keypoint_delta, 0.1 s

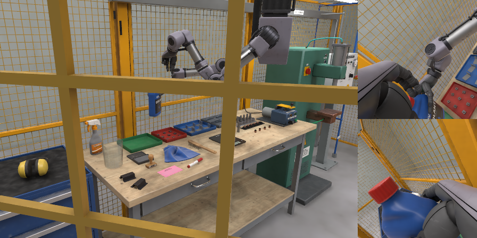R -153 379 1740, -22 36 -91, -97 0 24, 51, tips 15 13 124, 23 79 126, 5 79 125, -14 80 122, -35 78 109. L -48 214 1667, -7 99 10, 29 11 -95, 49, tips 15 -15 124, 23 -78 125, 5 -79 125, -11 -40 66, -27 -38 59. Base. Camera 731, 0 30 95, 100 -1 0

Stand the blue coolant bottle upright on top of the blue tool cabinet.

R500498502485501503514501496t506544485i500479496m500487497r499495499l496495500 L500500501500500505502501496t500500500i500500500m500500500r500500500l500500499 B515525510
